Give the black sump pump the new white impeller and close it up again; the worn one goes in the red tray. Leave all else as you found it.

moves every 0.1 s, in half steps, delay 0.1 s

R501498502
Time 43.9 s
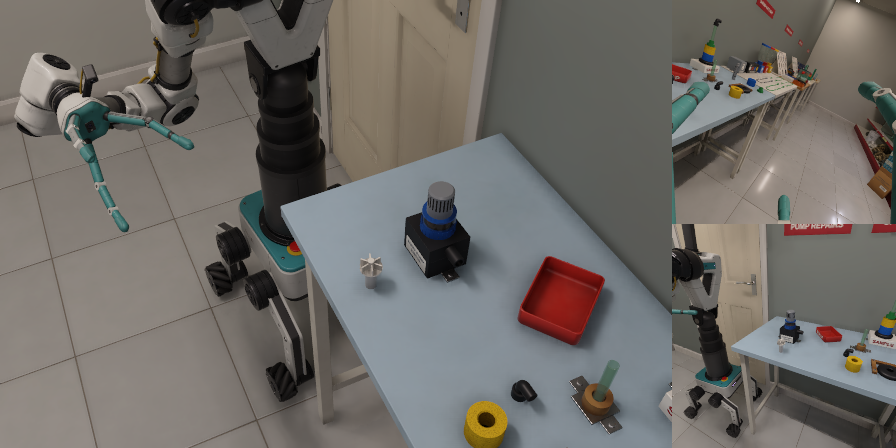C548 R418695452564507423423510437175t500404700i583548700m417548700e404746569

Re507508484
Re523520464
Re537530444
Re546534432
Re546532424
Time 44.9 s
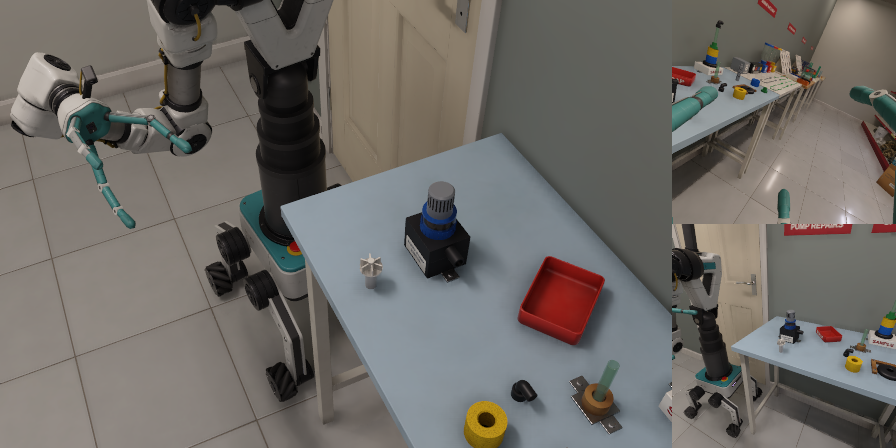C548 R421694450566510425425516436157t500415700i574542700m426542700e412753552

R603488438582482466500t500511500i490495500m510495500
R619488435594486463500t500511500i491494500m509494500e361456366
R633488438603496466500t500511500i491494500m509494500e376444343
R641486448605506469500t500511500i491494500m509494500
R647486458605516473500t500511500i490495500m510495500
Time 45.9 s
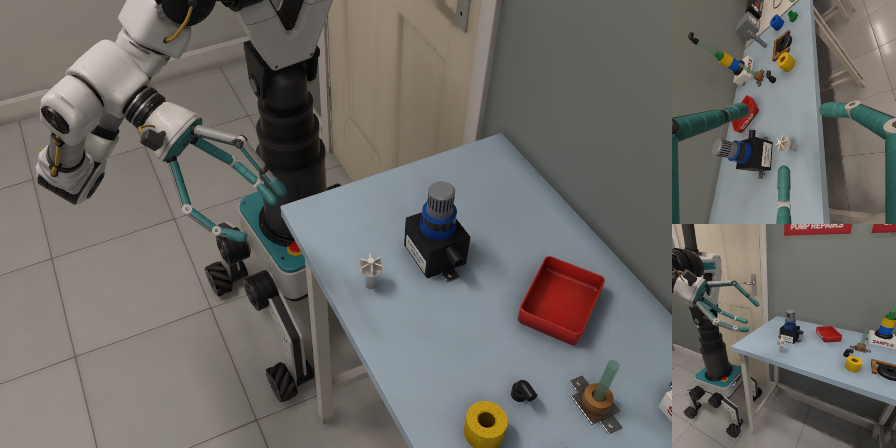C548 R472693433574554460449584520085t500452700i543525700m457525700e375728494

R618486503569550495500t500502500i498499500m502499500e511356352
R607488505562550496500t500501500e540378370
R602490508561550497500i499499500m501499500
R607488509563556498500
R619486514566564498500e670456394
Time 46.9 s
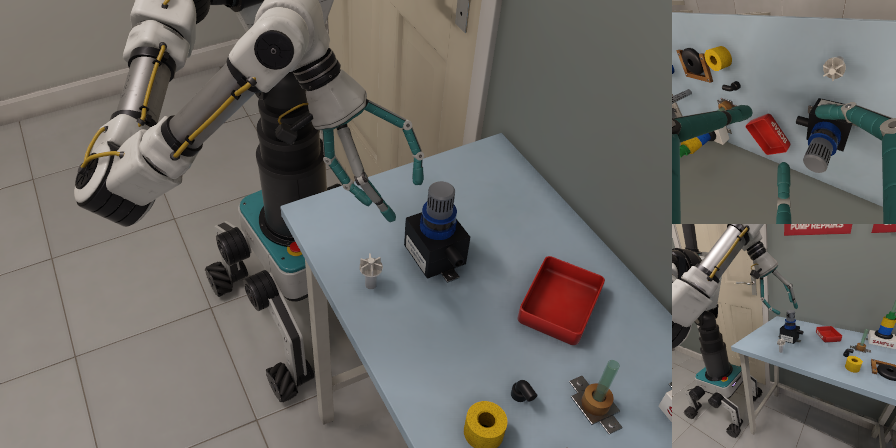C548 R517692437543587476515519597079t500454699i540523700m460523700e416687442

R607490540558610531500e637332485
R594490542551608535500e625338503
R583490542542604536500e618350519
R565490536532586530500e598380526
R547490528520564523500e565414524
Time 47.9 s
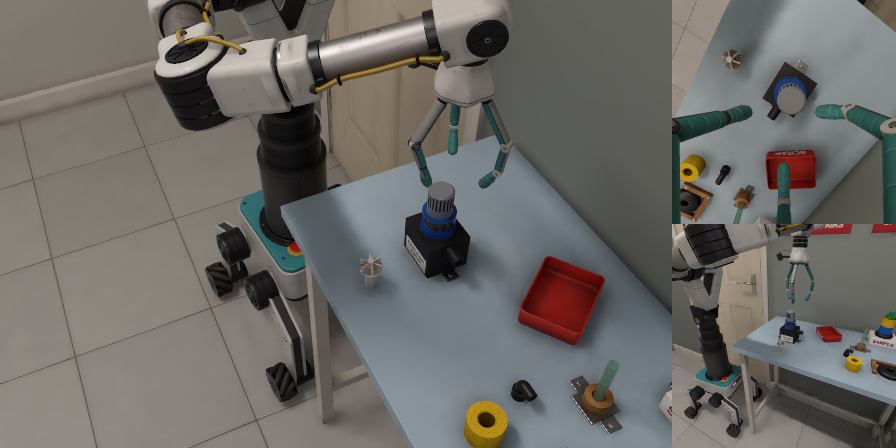C548 R540691449501600500589500545080t500454699i540523700m460523700e454643442

hold
hold
hold
R501496506
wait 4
R498512508500504500500t500504500i497498500m503498500e495496499
R494528513500510500500t500510499i488493498m512493498e485490497
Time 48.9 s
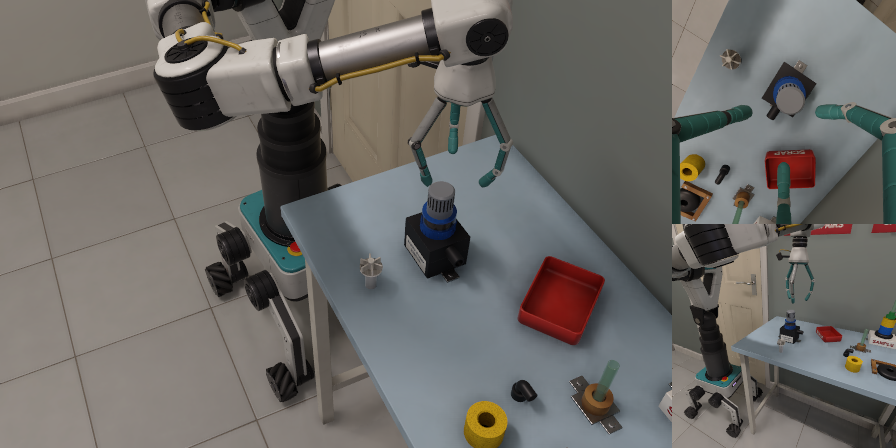C548 R540691449501600500589499546080t500454699i540523700m460523700e454642442

R488556523501518502500t500502500i498499500m502499500e475486496
R483580531501524502500t500499500i501501500m499501500e473502493
R484602528501522502500t500497501
R489612520
R494614510
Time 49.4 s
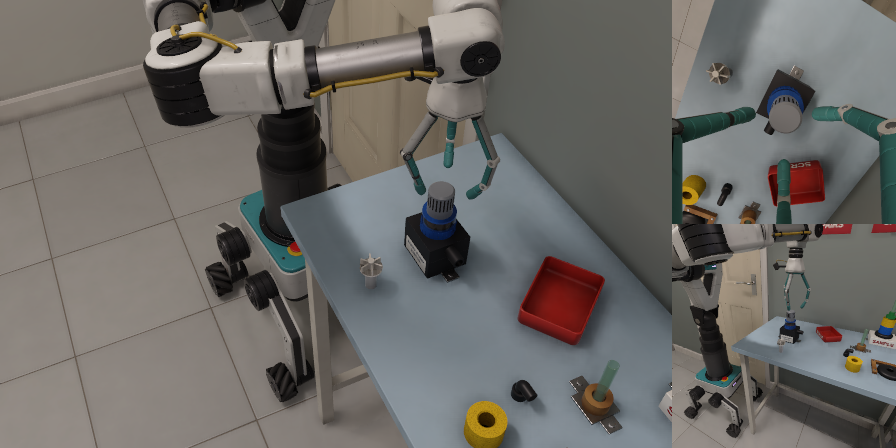C548 R538702453500600500594500535072t500458699i536521699m464521699e450642441

R497608506500502500500t500503500i498499500m502499500
R500586504t500505499i494497499m506497499
R500560504t500520496i475486495m525486495
R500532504t500502500i498499500m502499500
Ri505502502m495503502
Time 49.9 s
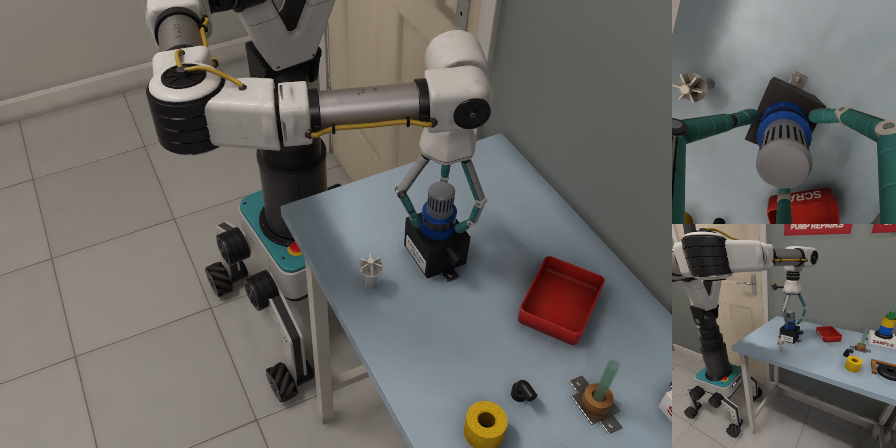C548 R537722454500600500595500533053t500466698i528517698m472516698e449651439

Rt500505500i493496500m507496500
Rt500527493i467481489m534480489
Rt500544484i447469474m553469474
Rt500547481i442467468m558466468
R501496502i443467469
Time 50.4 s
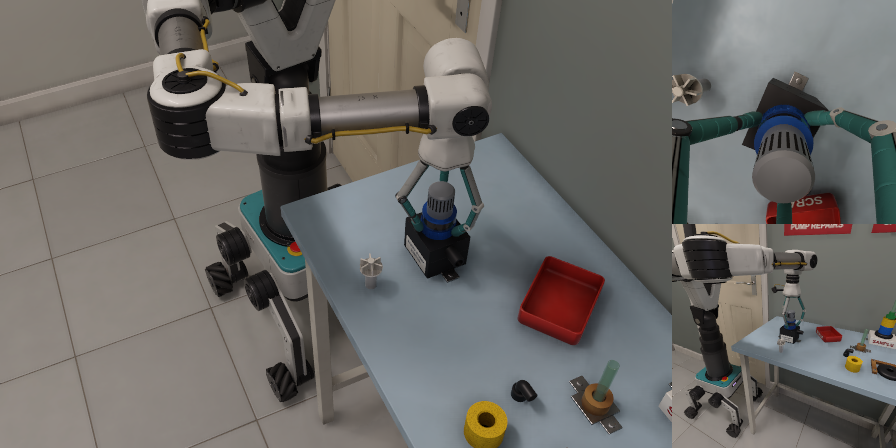C548 R537724454500600500595500533051t500468698i527516699m473517699e449652439

Rm557465468
hold
hold
R502496503500484500500
R502496503500466500500
R503496501500440500500
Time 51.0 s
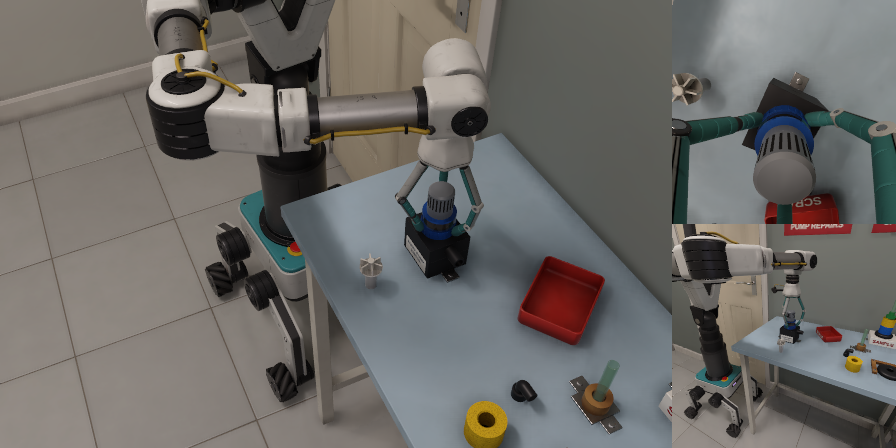C548 R536725454500600500593500536050t500469698i526517698m472516699e449652439

R503494501498418501500i446465469m559467467
R504494500498394501500i448464470m560469468
R504494500498374501500
R503494501500362500500i447464469m560468467
R504494502500356500500
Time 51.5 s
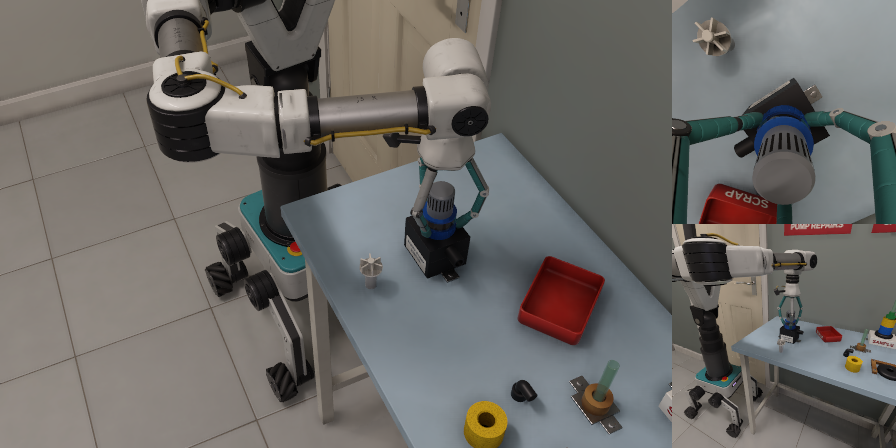C548 R536724454500600500554500584050t500469698i527516699m473517699e449653439

R502494503500354500500e500500500
R502494503498354501500i444467469m557465468
R502494503498356501500
R502494503500356500500
R502494503500356500500
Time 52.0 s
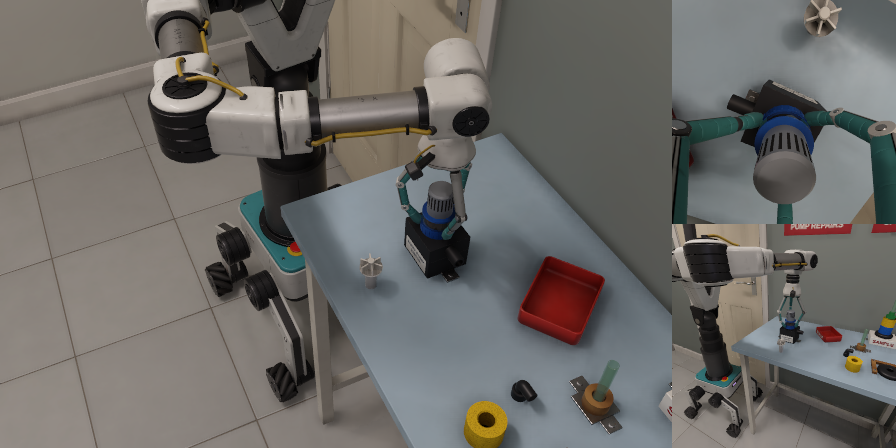C548 R537724454500600500459500591050t500469698i527516699m473517699e449654439

R502494503500356500500
R500494504499356498500
R500494504499356498500
R500494504500356500500
R500494504500356500500
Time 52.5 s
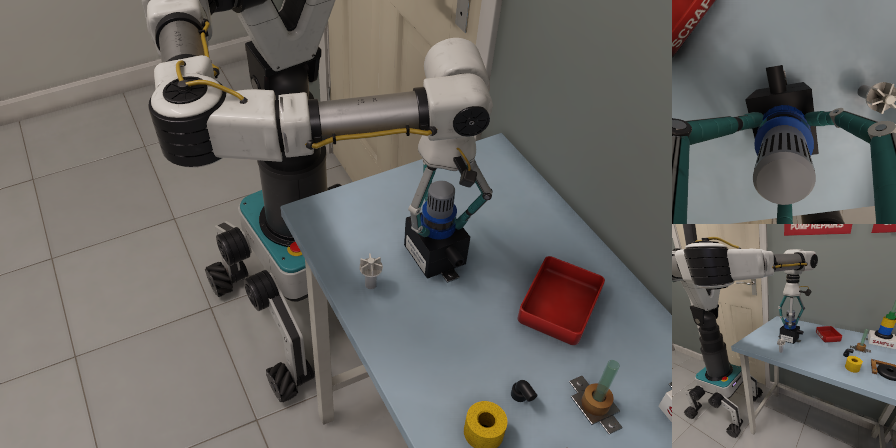C548 R537724454500600500401500516050t500469698i526516699m473517699e449655439

R500494504500356500500e500500500
R500494504500356500500
R499494503500356500500
R499494503500356500500
R499494503500356500500t500544483i444467469m558464467
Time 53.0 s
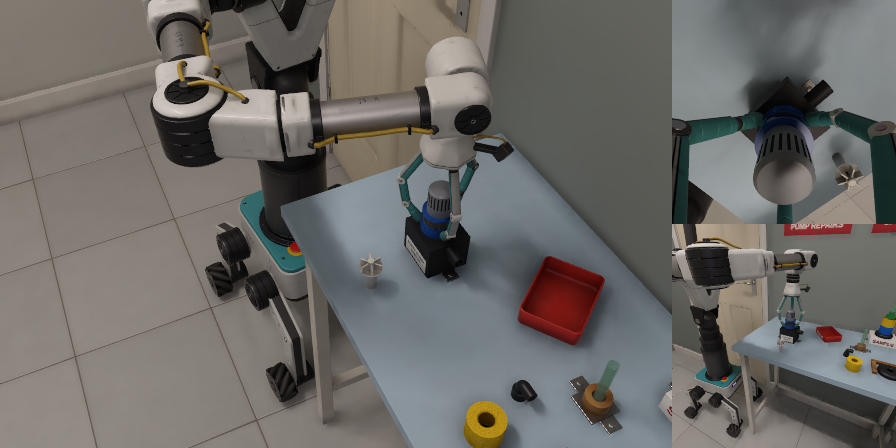C548 R537724454499600500432499426050t500469698i526516699m473517699e450655439

R499494503502356499500
R499494503502356499500
R499494503500356500500
R499494503500356500500
R499494503500356500500e500498500
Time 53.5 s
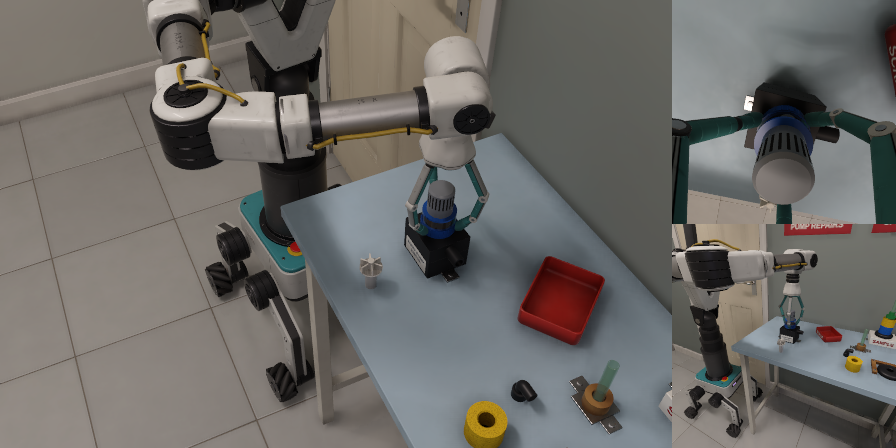C548 R537724454500600500525500403050t500469698i526516699m472516699e449657439

R501494502500356500500
R501494502500360500500
R501494502500376500500
R501494502501400502500t500535489i457474480m546473479
R501494502501436502500t500512498i484491496m517490496
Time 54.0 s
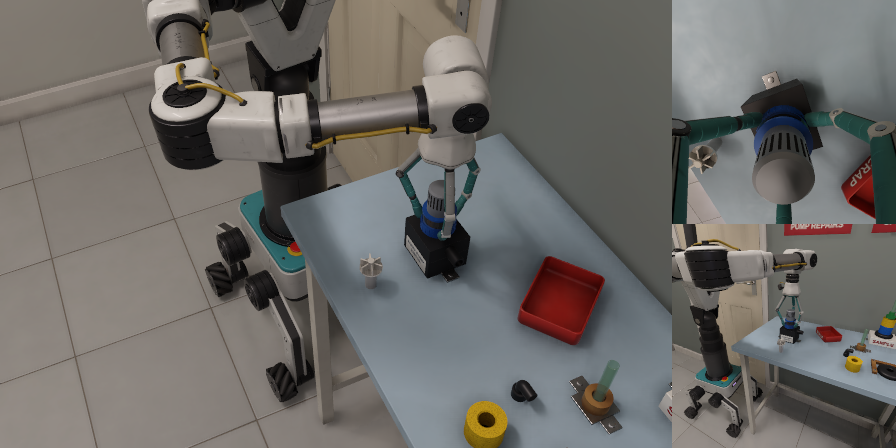C548 R537724454500600500593500463050t500469698i526516699m472516699e449657439

Rt500499500i500501500m499500500
R501496502500488500500t500499500i501501500m499501500
Rt500499500i501501500m499501500
Rt500499500m499501500
hold
Rt500500499
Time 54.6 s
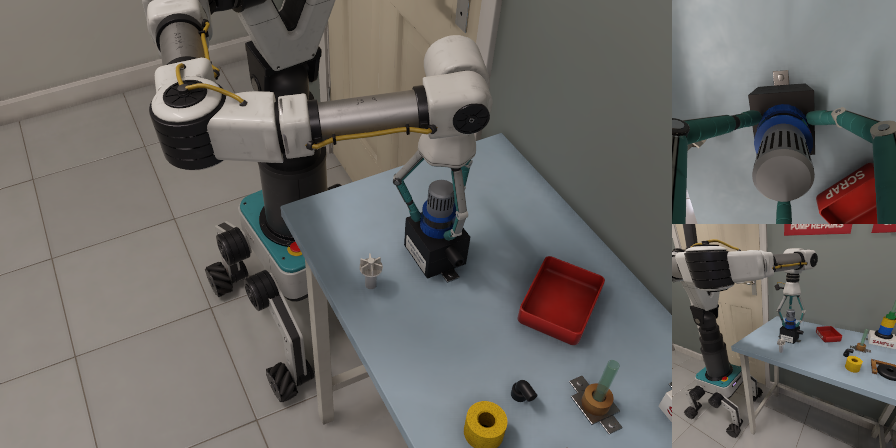C548 R537723454500600500598500483057t500465698i529518699m470518699e449657439

hold
hold
Ri500500499
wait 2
R499496503500522500500t500499500i501501500m498501500
R499496503500550500500
R499496503500588500500m499501500
R501498502498616501500t500499501i503501501m499501500
R501498502498634501500
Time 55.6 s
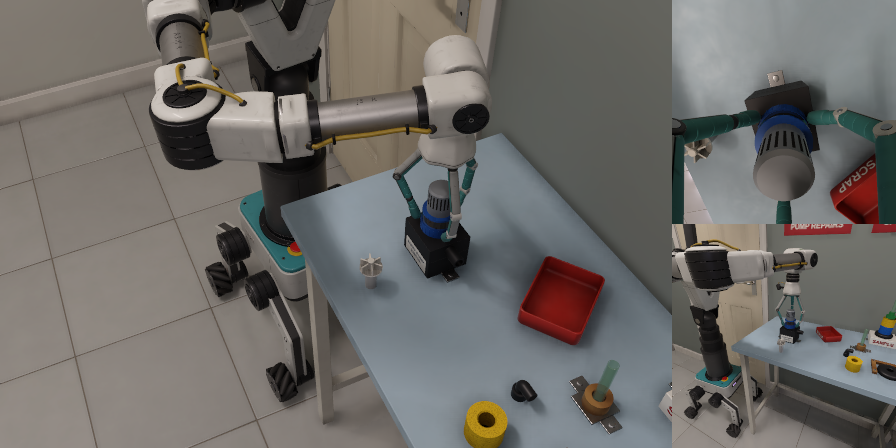C548 R537723454500600500592500462059t500464697i530519698m468519699e449657439

R502498503498642501500t500498501m499501500e498494501
R500498504500646500500i502500500
R500498504500648500500t500499501i501500500m499500500
R501498502500648500500t500499501
R501498502500648500500
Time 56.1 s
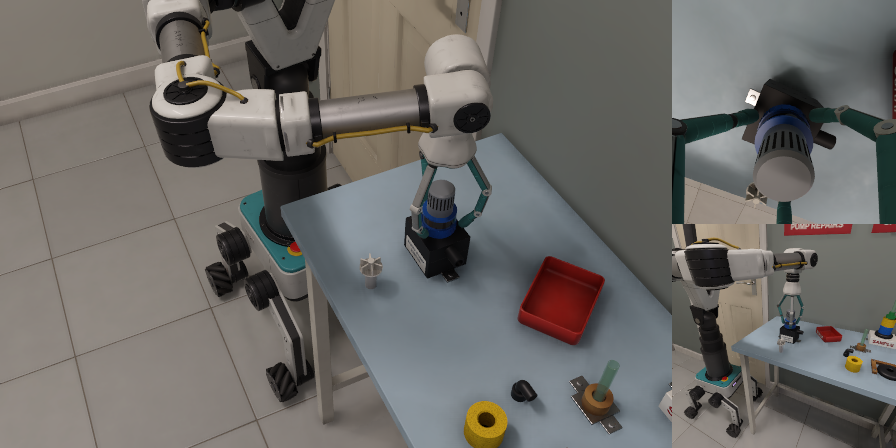C548 R537723454500600500522500402064t500462699i533519699m467519699e450656439

R501498502499648498500
R500498504497648499500
R499498503498648501500e497494499
R499498503500648500500
R501496502500648500500
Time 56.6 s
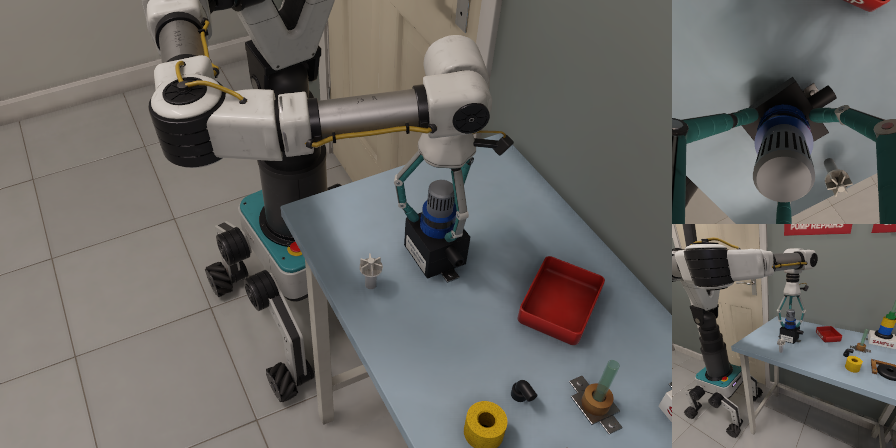C548 R537723454500600500428500430064t500461700i533519699m467519699e449656439

R501496502500648500500
R501498502500648500500
R502498503498646501500
R499498503498646501500
R499498503498644501500t500501500
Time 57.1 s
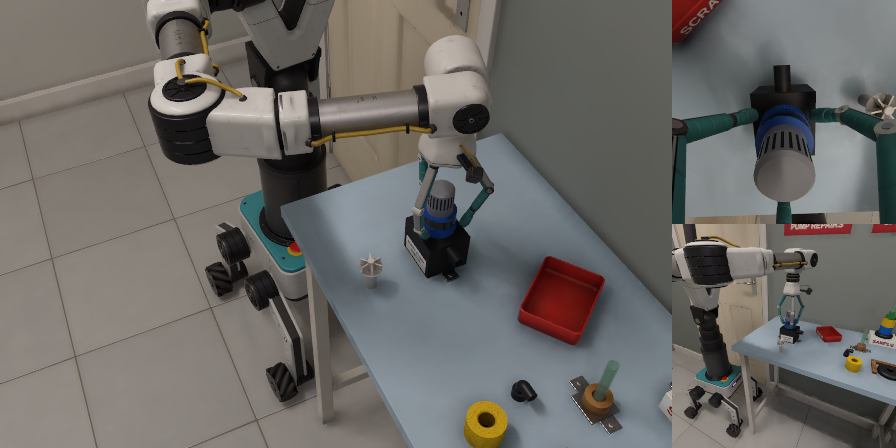C548 R537723454500600500403500524064t500461700i533519699m467519699e449655439

R499498503500626500500t500506499i493496499m507496499e497494499
R501498502500602500500t500502500i499499500m501499500
R502498503500564500500t500507499i492495499m508495499
Rt500498501i502502501m498501501
hold
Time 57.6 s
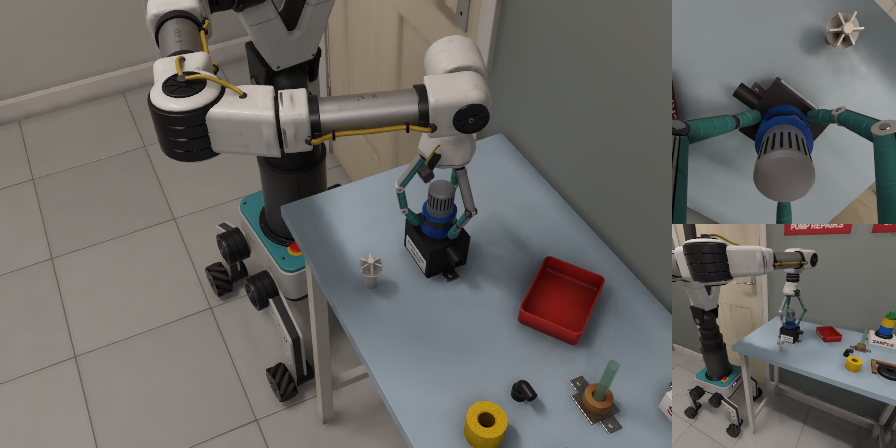C548 R537723454500600500451500587056t500465699i530517699m470517699e449653439

Rt500503500i495498500m504498500
Rt500515497i482489496m518490496
Rt500524494i471483491m529483491
Rt500525492i468481488m531482489
R499496503500496500500t500524493
R499496503500478500500
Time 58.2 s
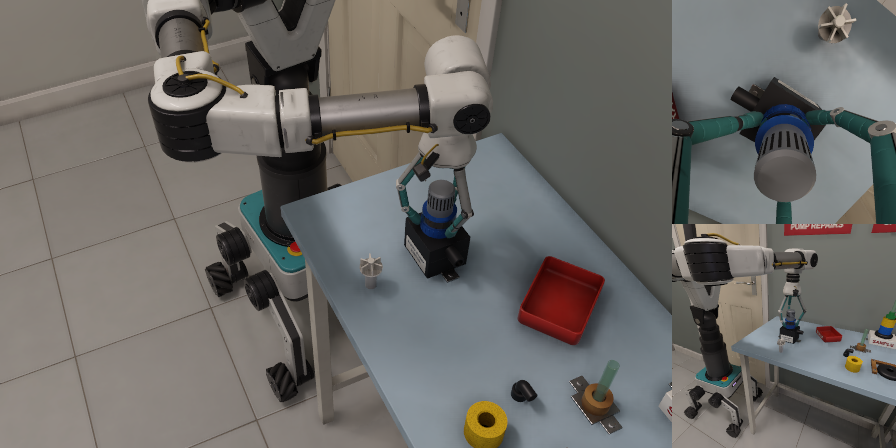C548 R537723454500600500455500589051t500469699i528516699m472516699e449653439

R499496503500452500500
R500496504500414500500m531483489
R500496504499384498500
R500496504499364498500
R499496503500356500500
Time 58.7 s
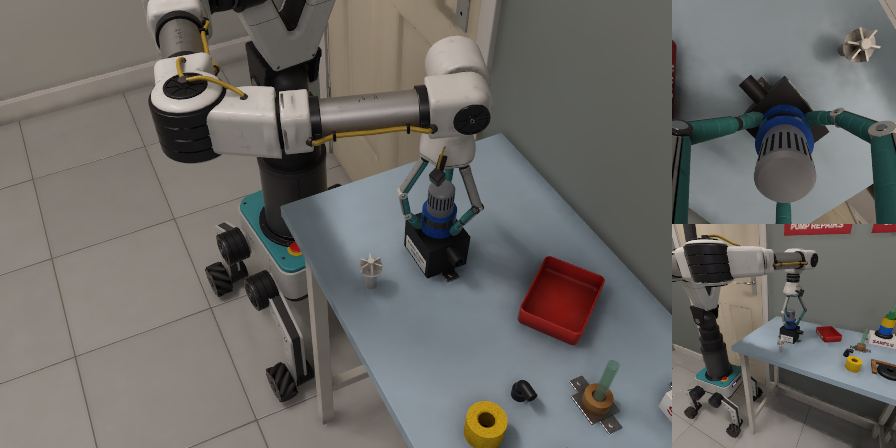C548 R537723454500600500425499566051t500469699i528517699m472516699e449654439

R499496503500354500500
R501496502500354500500m532484489
R499496503500352500500
R499494503500352500500e498496501
R501494502499352498500
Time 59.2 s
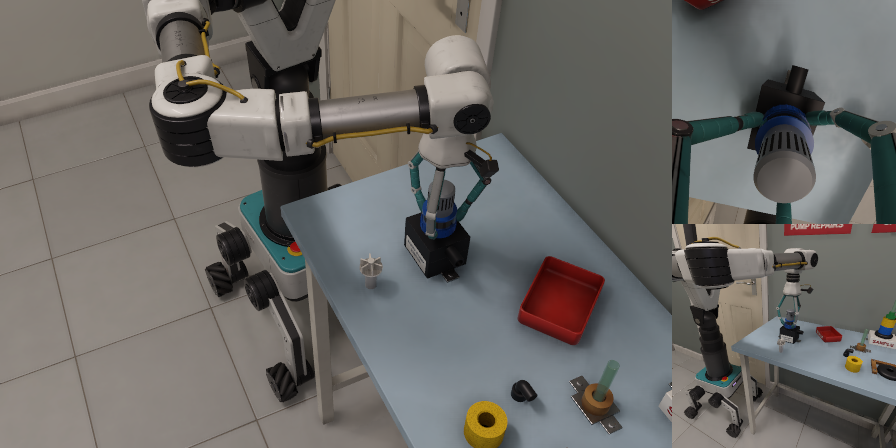C548 R537723454500600500404500473051t500469699i528516699m472516699e450655439

R501494502499352498500
R501494502500352500500
R501494502500352500500
R501492502500352500500
R501492502500352500500
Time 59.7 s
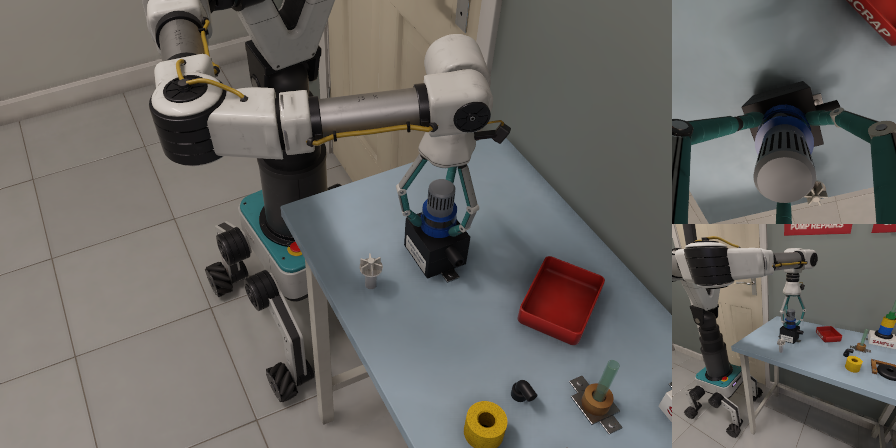C548 R537723454499600500472500404051t500469699i528516699m472516699e450655439

R501492502500352500500
R501492502500352500500
R501490502500352500500
R501490502500356500500
R501490502500374500500
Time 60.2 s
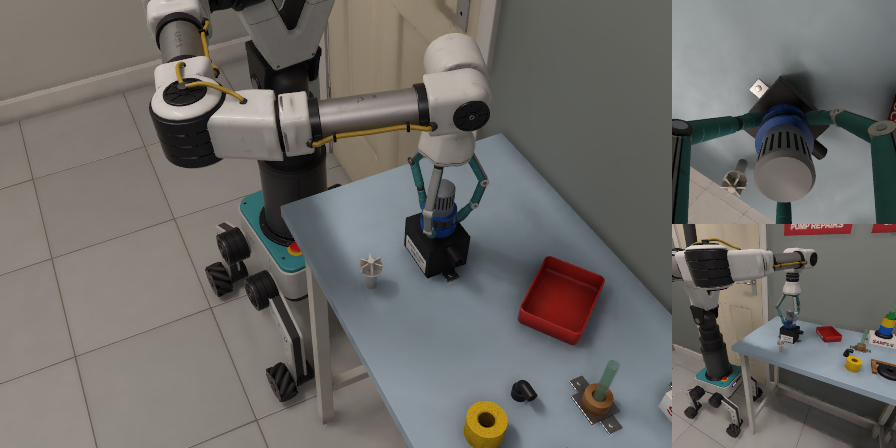C548 R537723454500600500567500426051t500469699i528516699m472516699e449656439

R501490502501400502500
R502494503501436502500t500523494i468483489m532484489
R502498503
hold
R500498504500496500500
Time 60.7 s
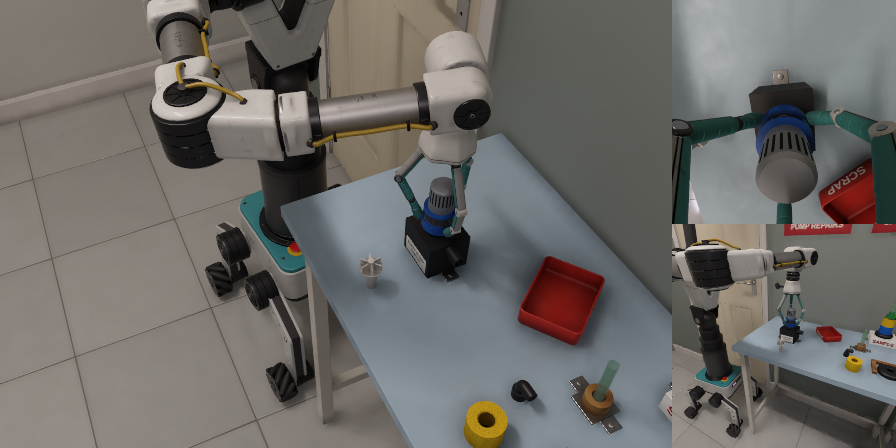C548 R537722454500600500598500481051t500469698i528517699m472517699e450656439

hold
hold
R501482502
R499464503
R494440506500502500500
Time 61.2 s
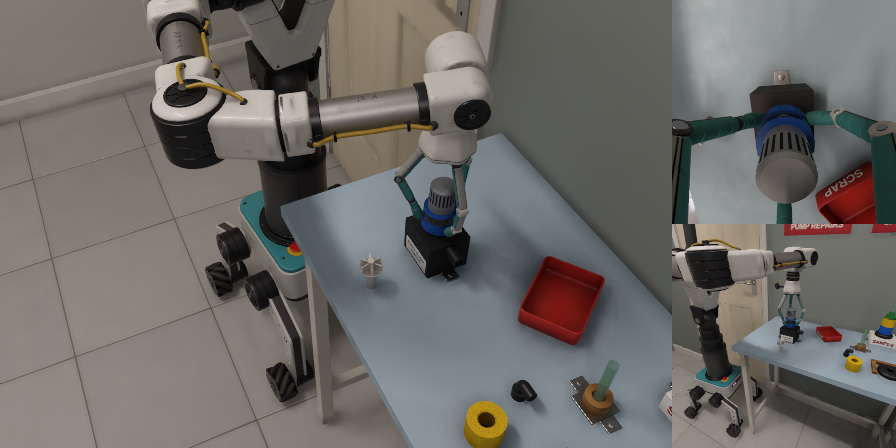C548 R537722454500600500599500483051t500469698i528517699m472517699e450656439

R483432515500506500500
R458448531500514500500e465472495
R429474553500522500500
R401500572500530500500
R384518584500534500500
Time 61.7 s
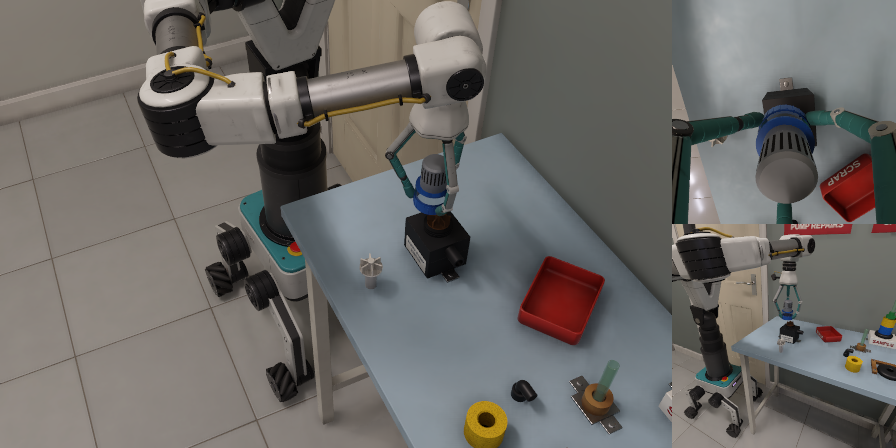C548 R531712458500600500597500477051t500469698i528517699m472517699e446651439

R384540584500534500500
R397564577501530502500
R426594555501522502500
R456618535501514502500e464558498
R480618517
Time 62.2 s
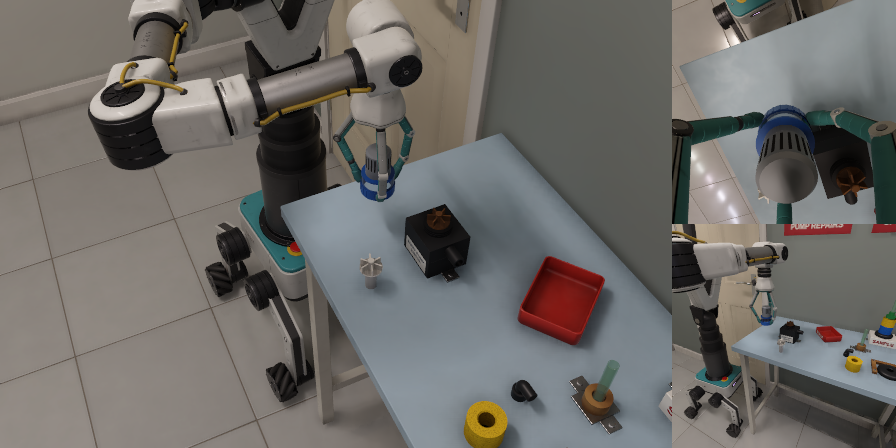C548 R511721473501600499590499457051t500469698i528517699m472517699e430656437

R493604508t500522494i468483488m533484488
R500574504
R499550503t500516496i475487492m525488492
R501526502t500505499i491495498m508495498
Rt500499500i500500501m499500500
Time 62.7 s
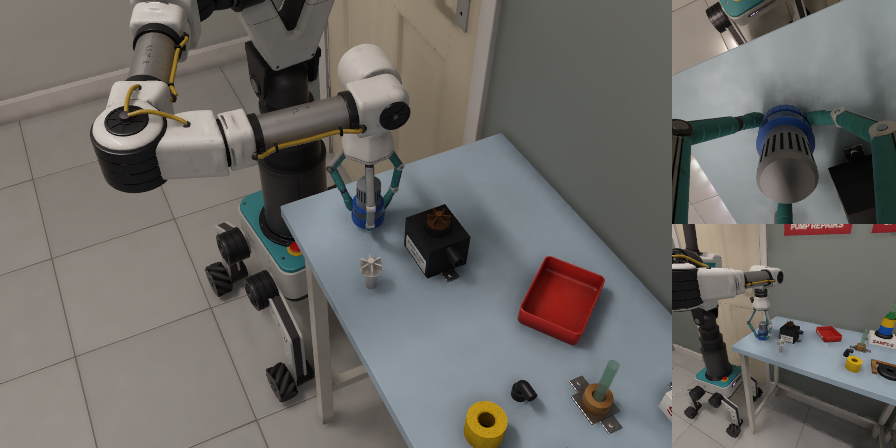C548 R508740475500600500589500454051t500469698i528517699m473517699e428665437

Rt500499500i501500500m499500500
Rt500499500i501501500m499501500
Rt500498500i501501500m498501500
Rt500497500i502501500m497501500
Rm498501500
hold
Rt500498501m499500500
